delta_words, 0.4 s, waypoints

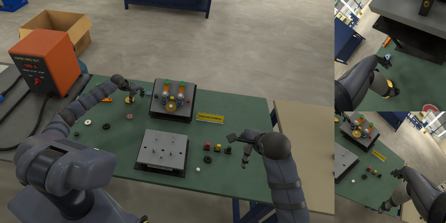R 300 638 397, 0 100 0, 21 0 98, 96, tips 15 -12 123, 21 106 124, 4 106 125, -13 107 122, -28 104 102. L -151 892 905, 0 100 0, -63 1 -77, 69, tips 15 -5 125, 23 -89 125, 6 -89 125, -10 -40 66, -21 -39 60. Base. Camera 938, 3 74 67, 100 -4 0

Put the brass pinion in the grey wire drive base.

R right 0 L left 49 away 26 open 1t500500500i500500500m500499500r500500500l500500500 B500500500
